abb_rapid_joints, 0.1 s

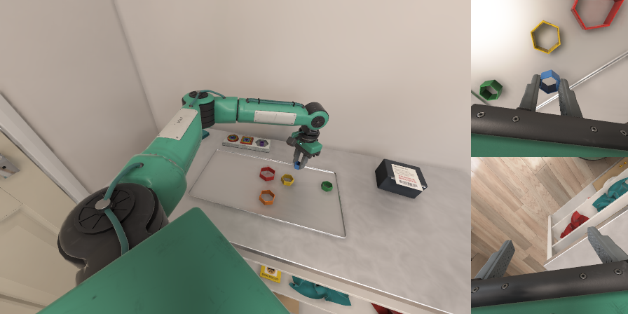R joints 146 80 -125 117 -73 104 -144, 430 -445 265, 0 0 -100, 0 100 0, 110. L joints 89 45 -93 90 90 -87 27, 645 273 74, -1 0 -100, 30 95 0, 28. Torso joints 553. Base. Head 48 41. Camera 111 62 553, 51 56 -65, 74 -67 0
T_ROB_R: MoveAbsJ [145.9,80.0,-124.7,117.0,-72.7,104.2,-143.6], vmax, fine, tool0;
T_ROB_R: g_MoveTo 110.0;
T_ROB_L: MoveAbsJ [88.9,45.1,-92.6,89.7,89.5,-86.8,27.3], vmax, fine, tool0;
T_ROB_L: g_MoveTo 27.5;
Set_torso [553.2];
Set_base [0.0,0.0,0.0];
Set_head [47.9,40.8];

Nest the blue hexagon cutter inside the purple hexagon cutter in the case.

T_ROB_R: MoveAbsJ [146.0,79.8,-124.5,116.8,-72.4,104.5,-143.6], vmax, fine, tool0;
T_ROB_L: MoveAbsJ [90.2,48.5,-94.1,86.5,90.2,-86.3,24.7], vmax, fine, tool0;
T_ROB_L: g_MoveTo 23.6;
Set_torso [550.3];
Set_base [-0.1,-0.1,0.0];
Set_head [47.8,40.8];
